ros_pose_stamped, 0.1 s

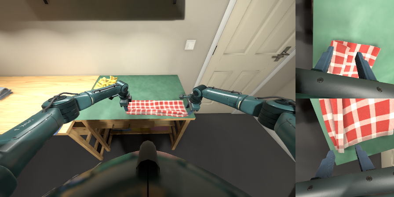R 568 -297 831, 13 0 -99, 99 -1 13, 46. L 599 156 835, 12 1 -99, 99 -1 12, 49. Base. Head 0 45. Camera 110 0 1410, 71 0 -71, 0 -100 0
right_pose: {position: {x: 0.5678, y: -0.2970, z: 0.8314}, orientation: {x: 0.708, y: 0.703, z: 0.046, w: 0.046}}
right_gripper: {position: 0.0461}
left_pose: {position: {x: 0.5992, y: 0.1559, z: 0.8347}, orientation: {x: 0.708, y: 0.704, z: 0.045, w: 0.037}}
left_gripper: {position: 0.0492}
base: {forward: 0.0000, left: 0.0000, turn_left: 0.000}
head: {pan: 0.001, tilt: 0.787}

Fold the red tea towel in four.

right_pose: {position: {x: 0.5628, y: -0.2970, z: 0.8304}, orientation: {x: 0.709, y: 0.702, z: 0.045, w: 0.046}}
left_pose: {position: {x: 0.5942, y: 0.1559, z: 0.8337}, orientation: {x: 0.708, y: 0.704, z: 0.044, w: 0.036}}
base: {forward: 0.0043, left: 0.0000, turn_left: 0.000}
head: {pan: 0.002, tilt: 0.786}
